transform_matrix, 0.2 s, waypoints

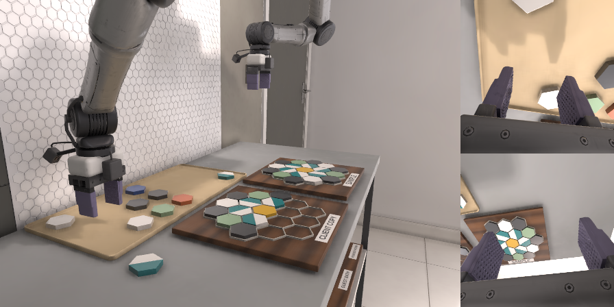R 230 -230 266, 0 0 -100, 0 -100 0, 94. L 277 442 57, 0 0 -100, 7 -100 0, 57. Base. Camera -243 872 309, 46 -86 -23, -88 -47 0
right matrix: 1.000 0.000 0.001 0.230 0.000 -1.000 -0.001 -0.230 0.001 0.001 -1.000 0.266; gripper: 0.094
left matrix: 0.998 0.070 -0.001 0.277 0.070 -0.998 -0.002 0.442 -0.001 0.002 -1.000 0.057; gripper: 0.057
base: 0.000 0.000 0.000

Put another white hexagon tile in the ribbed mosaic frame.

right matrix: 1.000 0.000 0.000 0.231 0.000 -1.000 -0.001 -0.231 0.000 0.001 -1.000 0.266
left matrix: 1.000 0.007 0.000 0.326 0.007 -1.000 0.001 0.456 0.000 -0.001 -1.000 0.057
base: 0.000 0.000 0.001
